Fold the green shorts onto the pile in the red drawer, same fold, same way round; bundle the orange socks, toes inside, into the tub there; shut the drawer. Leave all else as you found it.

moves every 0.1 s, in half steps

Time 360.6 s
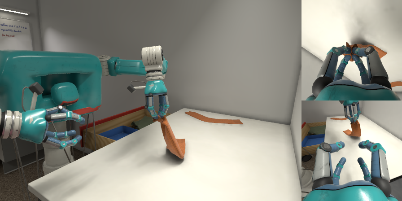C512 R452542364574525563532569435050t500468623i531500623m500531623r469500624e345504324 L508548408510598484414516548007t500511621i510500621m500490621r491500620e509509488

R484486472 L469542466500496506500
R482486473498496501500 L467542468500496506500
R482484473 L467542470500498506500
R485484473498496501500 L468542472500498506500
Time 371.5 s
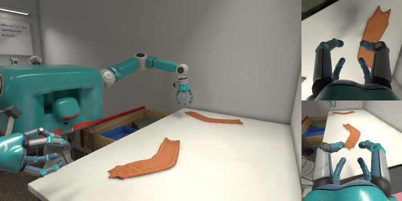C512 R446553352570527566535568435050t500468623i531500623m500531623r469500624e336539326 L559564553513599503518495598056t500535623i535500623m500465623r466500623e483500572

L534514579504518502500
L533518575504514502500
L530524569503512503500
L527528559503510503500
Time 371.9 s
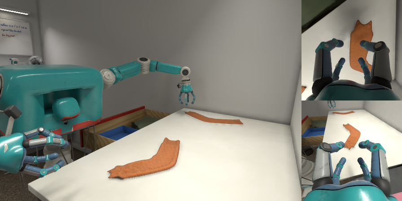C512 R446553352570527566535568435050t500468623i531500623m500531623r469500624e336539326 L566569569511599503528494596056t500535623i535500623m500465623r466500623e488507571

L525528547503508503500
L518522537503506503500
L513518528501504502500
L510512521501504502500
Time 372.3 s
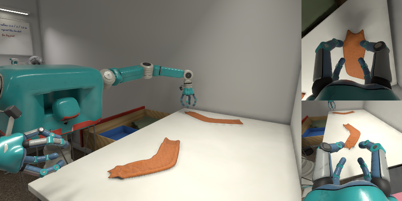C512 R446553352570527566535568435050t500468623i531500623m500531623r469500624e336539326 L570575576509599504533493594056t500535623i535500623m500465623r466500623e493515568

L506508513
L504504507
hold
hold
hold
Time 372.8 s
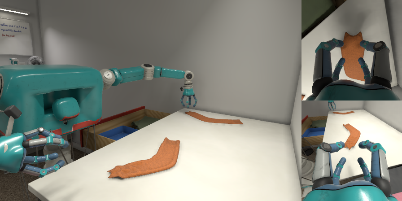C512 R446553352570527566535568435050t500468623i531500623m500531623r469500624e336539326 L571576578509599504533493594056t500535623i535500623m500465623r466500623e494517566

L500504503
L503514503
L505526503
L508534503
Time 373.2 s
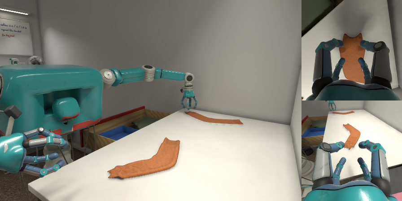C512 R446553352570527566535568435050t500468623i531500623m500531623r469500624e336539326 L572580578509599504533493594056t500535623i535500623m500465623r466500623e495519566

L507536505
L507536505
L505528503
L504518502
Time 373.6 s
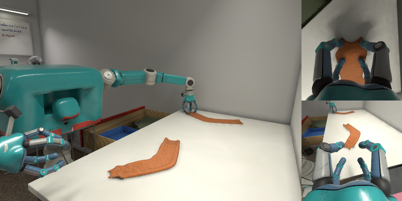C512 R446553352570527566535568435050t500468623i531500623m500531623r469500624e336539326 L573587579509599504533493594055t500535623i535500623m500466622r466500623e498525563

L501508502
Li500500501m500500501
hold
hold
L501506502
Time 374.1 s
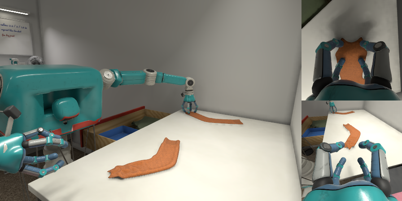C512 R445553352570527566535568435050t500468623i531500623m500531623r469500624e336539326 L573587579509600504533493594055t500535623i534500623m500466623r466500623e498525562

Li500500501m500500501
hold
L500504500
Lt500499500i498500500m500502500r503500499
Lt500493499i490500498m500510498r510500498
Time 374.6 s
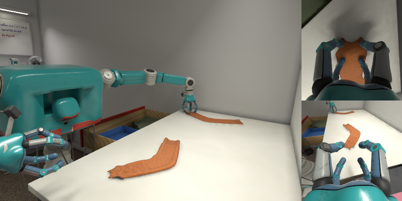C512 R446553352570527566535568435050t500468623i531500623m500531623r469500624e336539326 L573587579509600504533493594055t500534623i534500623m500466623r466500623e498525562

Lt500499500i497500500m500503500r503500500
Lt500493498i489500497m500511497r510500497
Lt500500501i503500501m500498501r497500501
L500502503m500497502r497500501
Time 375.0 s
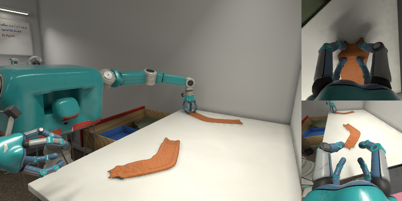C512 R446553352570527566535568435050t500468623i531500623m500531623r469500624e336539326 L574587579509599504533493594042t500529622i526500621m500474621r474500621e498526562

Lt500502501i502500502m500497502r498500502
L500502500t500496498i494500499m500505499r507500498
L500504500t500498500i500500501m500500501r502500500
L500504500t500494499i494500499m500507499r507500498
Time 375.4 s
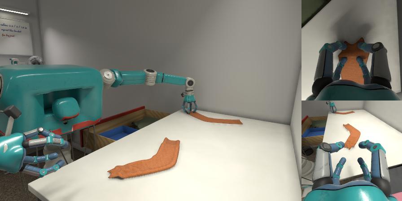C512 R446553352570527566535568435050t500468623i531500623m500531623r469500624e336539326 L574587579509599504533493594040t500528622i525500622m500475622r474500622e498526562

Lt500499501i500500501m500500501r500500501
Lt500498500i497500500m500502500r503500500
Lt500493497i489500496m500510496r512500496
L500504500t500486494i481500492m500519492r520500491
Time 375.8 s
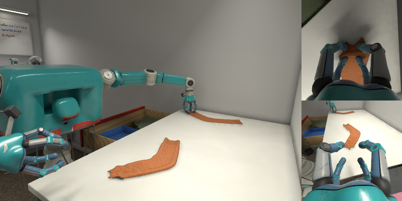C512 R446553352570527566535568435050t500468623i531500623m500531623r469500624e336539326 L574587579509599504533493594033t500525622i521500621m500478621r478500622e498526562

Lt500486494i481500491m500519491r520500490
L498500501i486500494m500513495r513500494
Lt500494499m500509497r507500498
L498500501t500497500i493500498m500507498r505500499
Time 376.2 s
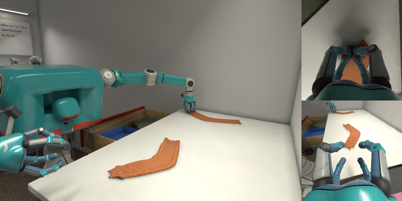C512 R446553352570527566535568435050t500468623i531500623m500531623r469500624e336539326 L574588579509599504533493594009t500513618i510500618m500490618r492500617e498526562

L500504500t500498501i495500499m500505499r503500500
L500504500t500500501i498500500m500502500r500500501
L500506500t500502502i500500502m500499502r498500503
Lt500503502i502500502m500498502r496500503
L498506501t500500501i499500501m500500501r499500501
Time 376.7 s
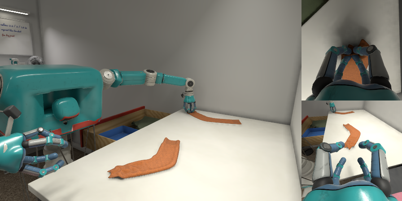C512 R446553352570527566535568435050t500468623i531500623m500531623r469500624e336539326 L574588579510599504533493594012t500515621i510500619m500489619r490500620e498526562

L498506501i500500501m500499501
Lt500496499i495500499m500505499r505500498
Lt500491495i487500493m500512494r512500493
L500504500t500490495i485500492m500514493r514500492
Lt500491495m500515492r514500492
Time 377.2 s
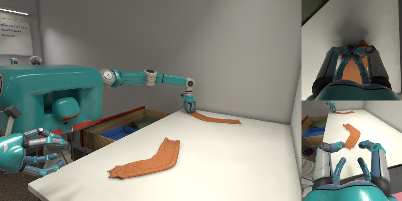C512 R446553352570527566535568435050t500468623i531500623m500531623r469500624e336539326 L574588579510599504533493594008t500511620i509500619m500490619r492500619e498526562

hold
Li485500491
Lt500491495
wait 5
L499502498
L498496494499500498500
L498490489
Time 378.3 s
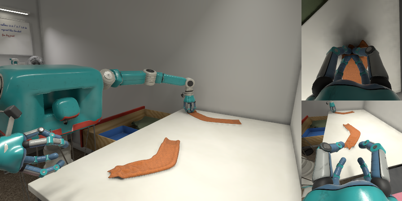C512 R446553352570527566535568435050t500468623i531500623m500531623r469500624e336539326 L574588578510599503533493594007t500511620i510500620m500490620r492500619e498526563

L498482486500498497500
L498472483500496497500i484500491m500515491
L496466480500496497500
L496460474500496497500
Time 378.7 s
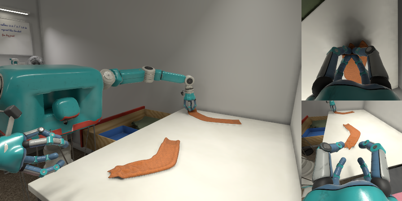C512 R446553352570527566535568435050t500468623i531500623m500531623r469500624e336539326 L573582574512599504531492595007t500511620i509500620m500490620r492500619e496521565

L497456469497494497500
L497448463497492497500
L496444461499492496500
L496440459498490494500r514500491
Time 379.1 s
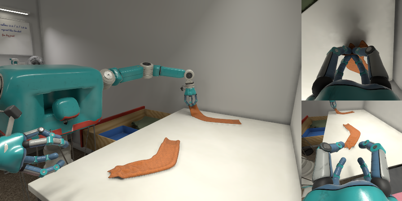C512 R446553352570527566535568435050t500468623i531500623m500531623r469500624e336539326 L573571566515599504525492597007t500511620i509500620m500490620r492500619e493515567

L498438457496486493500
L498436457496484493500
L496436456493484492500
L496438456493484492500
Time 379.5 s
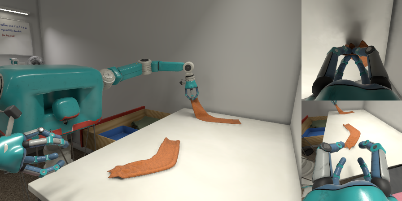C512 R446553352570527566535568435050t500468623i531500623m500531623r469500624e336539326 L572558556520598502513495599007t500511620i509500620m500490620r492500619e491509568

L495440457496484493500
L494440453496484493500
L491442452496484493500
L488442452493484492500
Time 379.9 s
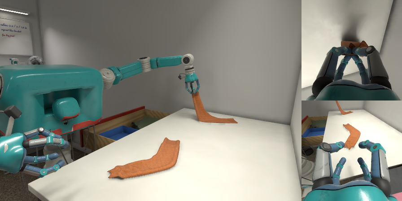C512 R446553352570527566535568435050t500468623i531500623m500531623r469500624e336539326 L571546546525597503500497600007t500511620i509500620m500490620r492500619e490505568

L487442454491484492500
L484440453491484492500
L481442450491484492500
L480444449491484492500
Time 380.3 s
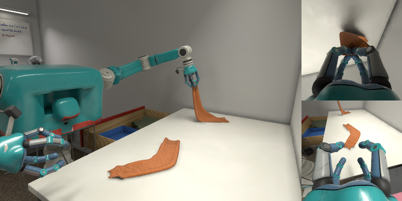C512 R446553352570527566535568435050t500468623i531500623m500531623r469500624e336539326 L567534535531595500488504599007t500511620i509500620m500490620r492500619e489503568

L479446447491482492500
L479452447491482492500
L477456446491484492500
L475462443489484493500
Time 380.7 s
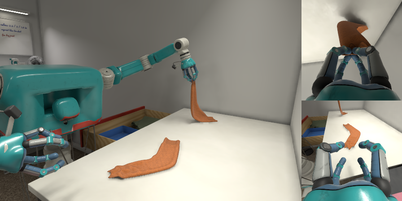C512 R446553352570527566535568435050t500468623i531500623m500531623r469500624e336539326 L562524523536593498476512596007t500511620i509500620m500490620r492500619e491503566

L472468443489482496500
L471472441487482498500
L469474439489482499500
L468476438489484499500
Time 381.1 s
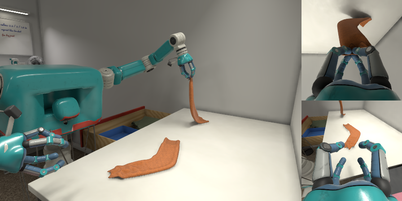C512 R446553352570527566535568435050t500468623i531500623m500531623r469500624e336539326 L556518510538592495463520591007t500511620i509500620m500490620r492500619e495504562

L467478436487484500500e520500475
L465480435487482500500
L464480433486482499500
L467486434487484500500
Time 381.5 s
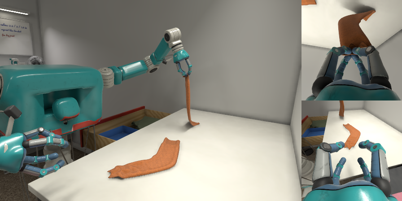C512 R446553352570527566535568435050t500468623i531500623m500531623r469500624e336539326 L549514495540591491452529583007t500511620i509500620m500490620r492500619e500504556

L468488435489484502500e520492465
L470488434489484502500e515484466
L468488435487486503500e514482464
L471490435488488505500e514482461
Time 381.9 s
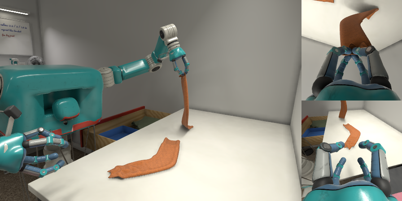C512 R446553352570527566535568435050t500468623i531500623m500531623r469500624e336539326 L542513481539591488442534574007t500511620i509500620m500490620r492500619e504502547

L474492438490488503500e513480460
L475492443490488503500
L477494449491488502500
L482496457491490502500e508490469
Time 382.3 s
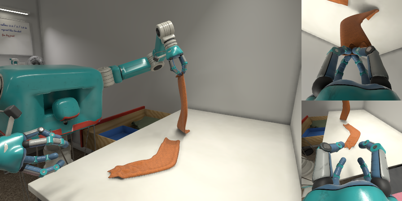C512 R446553352570527566535568435050t500468623i531500623m500531623r469500624e336539326 L537512469538591486435537566007t500511620i509500620m500490620r492500619e507499539

L486496462493492501500e503486479
L487494472494494502500e503488482
L489496478496496501500e503494485
L493498482
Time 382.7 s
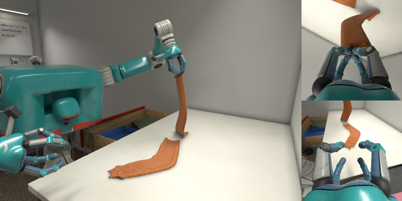C512 R446553352570527566534568435050t500468623i531500623m500531623r469500624e336539326 L535512462538591484432539562007t500511620i509500620m500490620r492500619e508497535

L495498488498498501500
L496496495
hold
hold
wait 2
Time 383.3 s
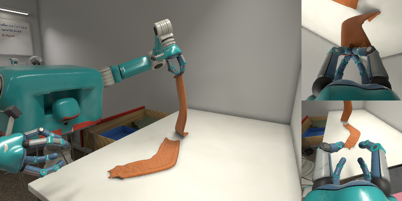C512 R446553352570527566535568435050t500468623i531500623m500531623r469500624e336539326 L534511461537591484431539561007t500511620i509500620m500490620r492500619e508497533

R498490501e501508504 L498492501e503502497
R498476501e502516509 L497476503499500498500e508500491
R498460501e505512512 L497458503e510492487
R498452501497500500500e508502512 L498450501e507484484
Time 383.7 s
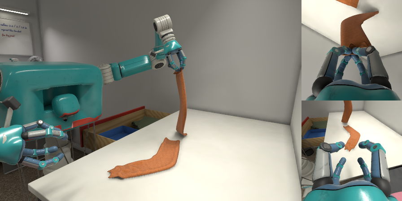C512 R446547352570527566535568435050t500468623i531500623m500531623r469500624e336541328 L534505461538591483431540561007t500511620i509500620m500490620r492500619e509496531

R498450501e509498511 L498450501e507480481
R498456501500500500500e510500512 L498456501e507484484
R500468500e509500513 L500468500e505486488
Re508508512 Le508498491
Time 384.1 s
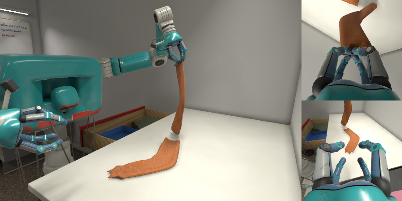C512 R446539352570527566535568435050t500468623i531500623m500531623r469500624e338540330 L534497461538591484431540561007t500511620i509500620m500490620r492500619e510492528

hold
L500500500
hold
R498494501500500500500
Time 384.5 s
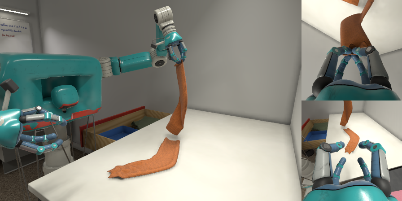C512 R446539352570527566535568435050t500468623i531500623m500531623r469500624e339541331 L535498461538591484431540561007t500511620i509500620m500490620r492500619e511493527

R498496501
hold
L497496497498496501500
L496496493498494501500e499492496
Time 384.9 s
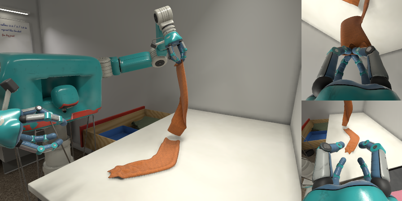C512 R446539352570527566535568435050t500468623i531500623m500531623r469500624e339541331 L534498461538591484430540560007t500511620i509500620m500490620r492500619e511493527

L495498485497492503500e499490493
L493498480494488505500e499488490
L493500477494486505500e500488484
L493500477494486505500e500490484
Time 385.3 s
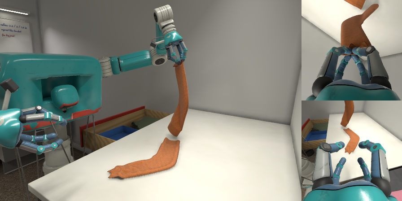C512 R446539352570527566535568435050t500468623i531500623m500531623r469500624e339541331 L533498456536592484424539552007t500511620i509500620m500490620r492500619e511490524

L492498475494486505500e500490484
L492498475494486505500e500492484
L493498477493486504500e498488486
L493500477494486505500e498490486
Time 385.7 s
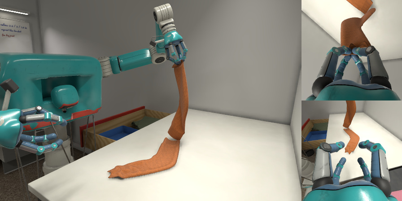C512 R446539352570527566534568435050t500468623i531500623m500531623r469500624e339541331 L532499451535592483417538541007t500511620i509500620m500490620r492500619e511488521

L493498477494486505500e498490486
L495498478494488505500e498490486
L494498484494492502500e498490491
L497498490496494501500e497490497
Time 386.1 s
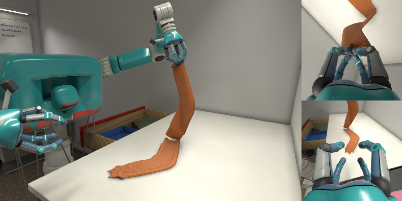C512 R446539352570527566535568435050t500468623i531500623m500531623r469500624e339541331 L531499446533593483413537533007t500511620i509500620m500490620r492500619e510486518

hold
hold
hold
hold
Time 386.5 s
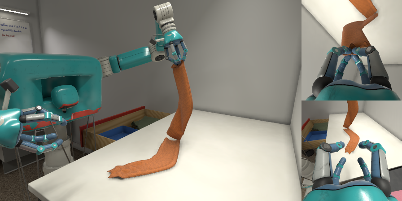C512 R446539352570527566535568435050t500468623i531500623m500531623r469500624e339541331 L531499446533593482413537532007t500511620i509500620m500490620r492500619e510485518

hold
hold
hold
hold
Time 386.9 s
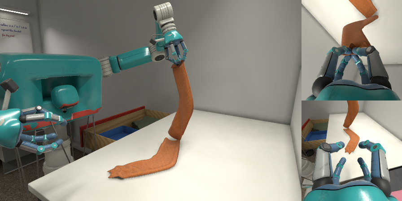C512 R446539352570527566535568435050t500468623i531500623m500531623r469500624e339541331 L531499446533593482413537532007t500511620i509500620m500490620r492500619e510485518

hold
hold
hold
hold
hold
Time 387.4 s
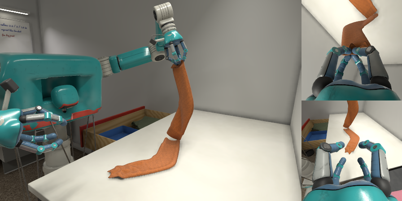C512 R446539352570527566535568435050t500468623i531500623m500531623r469500624e339541331 L531499446533593482413537532007t500511620i509500620m500490620r492500619e510485518

L495500497
L491506489501500502500e499496496
L486512480500500503500e498490491
L481516474498500504500e500496484
